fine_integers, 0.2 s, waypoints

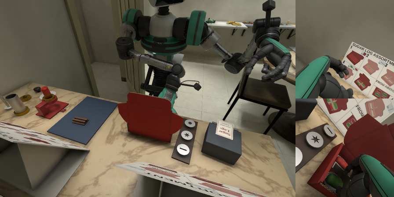R 536 146 50, 0 -26 -97, 100 3 -1, 18, tips 16 24 125, 15 69 125, 6 44 74, -10 41 66, -22 39 59. L 516 429 312, 61 -50 -61, -64 -77 -1, 34, tips 15 -22 124, 24 -71 126, 6 -71 125, -10 -40 66, -21 -39 60. Base. Camera 994 242 512, -75 -27 -61, -34 94 0
53600,14633,5010,20510,21144,-2789,1774,1588,2355,12474,1531,6875,12544,637,4382,7395,-977,4059,6569,-2170,3903,5928,51649,42887,31195,24253,-8825,12003,3413,1458,-2216,12432,2366,-7140,12564,598,-7118,12493,-985,-4025,6607,-2145,-3917,5964,0,0,0

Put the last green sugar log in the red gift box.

53600,14633,7010,20593,21050,-2771,1781,1516,2256,12499,1509,6862,12551,617,4434,7232,-981,4060,6551,-2123,4001,5812,51657,42864,31298,24309,-8860,11939,3392,1470,-2195,12435,2419,-7094,12565,596,-7137,12500,-990,-4033,6440,-2100,-3915,5894,-56,-48,-8
